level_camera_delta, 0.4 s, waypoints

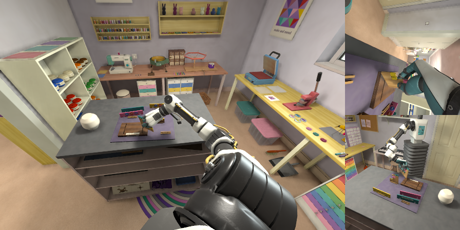R -159 554 552, -63 67 40, -54 -1 -84, 0, tips 15 39 124, 25 52 126, 6 55 125, -10 40 59, -21 40 54. Base. Head -49 41. Camera 655, 0 66 75, 100 0 0

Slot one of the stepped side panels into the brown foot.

R425495514501536501500t502523491i496488495m499490495r500501498l500502497 B500500500 E500500
